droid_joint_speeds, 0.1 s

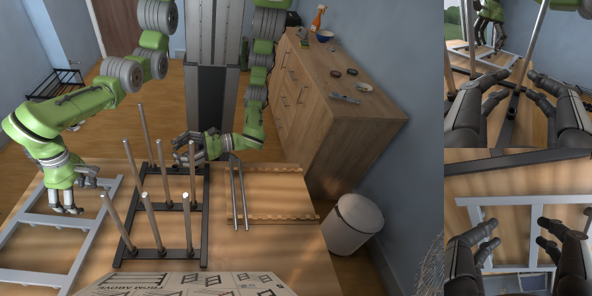R joints 15 39 52 14 48 -132 38, 640 -351 97, 0 0 -100, 100 -9 0, 61, tips 18 -39 147, 18 39 147, -18 39 147, -18 -39 147. L joints -9 -21 53 71 105 -90 55, 473 -107 117, 13 -98 -14, -96 -16 22, 27, tips 18 22 147, 18 -22 147, -18 -22 147, -18 21 147. Torso joints 654. Base. Camera 1008 -4 666, -71 6 -70, 2 100 6

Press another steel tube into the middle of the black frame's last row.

[0.00, -0.01, 0.01, 0.00, 0.00, 0.00, 0.00, 0.51, 0.000, 0.000, 0.000, 0.000, 0.000, 0.000, 0.000, 0.000, 0.000, 0.000, 0.000, 0.000, 0.35, -0.27, 0.43, 0.10, -0.37, -0.45, 1.17, 0.78, 0.000, 0.000, 0.000, 0.000, 0.000, 0.000, 0.000, 0.000, 0.000, 0.000, 0.000, 0.000, 0.000, 0.000, 0.000, 0.00]
